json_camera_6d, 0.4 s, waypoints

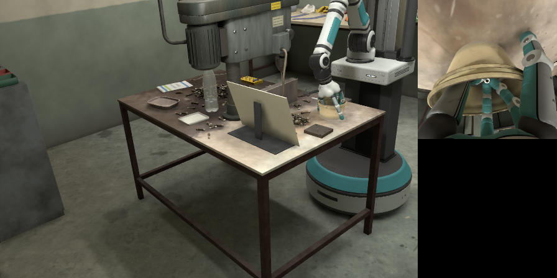R 591 -137 1812, 42 82 40, 86 -50 12, 6, tips 0 -12 146, 90 -29 145, 6 9 146, -7 9 146, -89 -29 145. Base. Camera 728, -9 -90 -42
{"arm": {"position": [0.591, -0.137, 1.812], "rotation": [-0.298, -0.296, 0.908, 0.859, -0.498, 0.120], "gripper": 0.006, "thumb": [0.000, -0.012, 0.146], "index": [0.090, -0.029, 0.145], "middle": [0.006, 0.009, 0.146], "ring": [-0.007, 0.009, 0.146], "little": [-0.089, -0.029, 0.145]}, "base": [0.000, 0.000, 0.000]}

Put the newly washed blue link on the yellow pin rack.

{"arm": {"position": [0.596, -0.138, 1.816], "rotation": [-0.303, -0.317, 0.899, 0.819, -0.568, 0.075], "gripper": 0.000, "thumb": [-0.001, -0.001, 0.140], "index": [0.089, -0.029, 0.146], "middle": [0.001, 0.000, 0.140], "ring": [-0.001, 0.002, 0.141], "little": [-0.089, -0.029, 0.145]}, "base": [0.000, 0.000, 0.000]}
